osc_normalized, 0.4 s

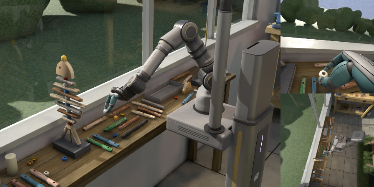R 364 384 162, 28 45 -85, 85 -53 0, 9, tips 13 22 104, 13 51 105, 6 37 53. Base. Camera -734 1470 957, 58 -70 -42, -77 -64 0

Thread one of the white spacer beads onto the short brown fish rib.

[0.136, -0.556, 0.216, 0.004, -0.010, -0.273, 1.00, 0.000, 0.000, 0.000, 0.000, 0.000, 0.000, 0.000, 0.000, 0.000, 0.000, 0.000, 0.000]
